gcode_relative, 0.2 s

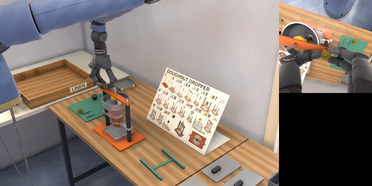R 613 -95 243, 0 -2 -100, -15 99 -2, 17, tips 0 -23 159, 15 17 160, -15 16 159. Base. Camera -269 -1366 1036, 58 66 -48, 74 -67 -3

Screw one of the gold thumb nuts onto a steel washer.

G91 G1 X0.5 Y0.3 Z0.1 A-0.4 B-0.3 C-20.4 S2.3
